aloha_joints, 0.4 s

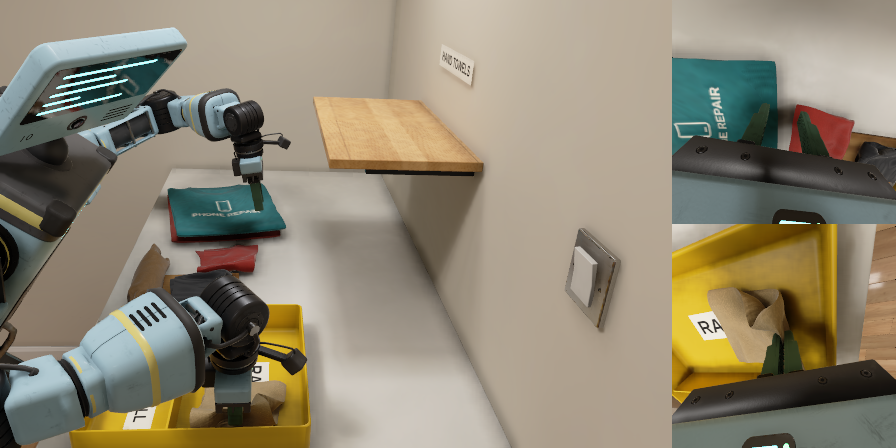R joints 122 69 -83 107 100 -88 -143, 490 -351 36, -1 20 -98, 0 -98 -20, 3. L joints 143 60 -95 110 95 -91 50, 518 311 111, 17 1 -99, 0 -100 -1, 40. Torso joints 279. Base. Camera 529 -1074 661, 12 91 -40, 99 -11 5
[2.499, 1.049, -1.656, 1.928, 1.650, -1.595, 0.876, 0.37, 2.137, 1.212, -1.442, 1.859, 1.748, -1.542, -2.490, 0.03, 0.279, 0.000, 0.000, 0.000]

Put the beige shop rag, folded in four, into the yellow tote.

[2.502, 1.049, -1.654, 1.928, 1.652, -1.597, 0.875, 0.37, 2.184, 1.226, -1.483, 1.848, 1.756, -1.537, -2.509, 0.17, 0.278, 0.000, 0.000, 0.000]
